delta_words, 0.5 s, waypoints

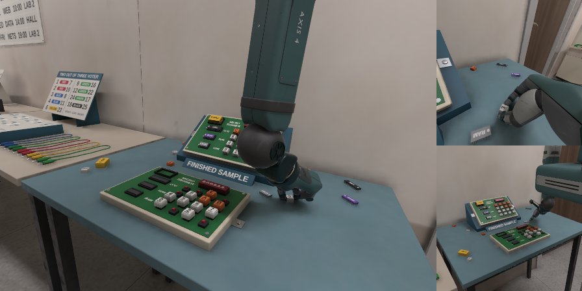R 191 257 461, 2 83 56, 100 -1 -2, 8, tips 16 29 125, 16 61 126, 6 44 73. Base. Camera 272, 2 29 96, 100 -5 0

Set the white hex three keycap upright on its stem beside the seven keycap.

R up 2 away 4 tipnear 33 ccw 39 tipright 12 open 11t499494500i499509500m500500501 B500500500
